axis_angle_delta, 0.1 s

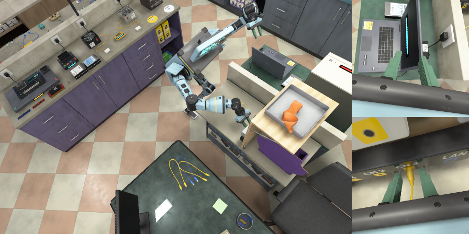R 777 -242 167, 65 -4 -75, -8 -100 -1, 34. L 440 325 404, 64 -19 -74, -29 -96 -1, 34. Base. Camera 990 -953 1677, -40 25 -88, 73 67 -14

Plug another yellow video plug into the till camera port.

right position: -0.7 0.0 0.9
base: 0.0 0.0 0.0
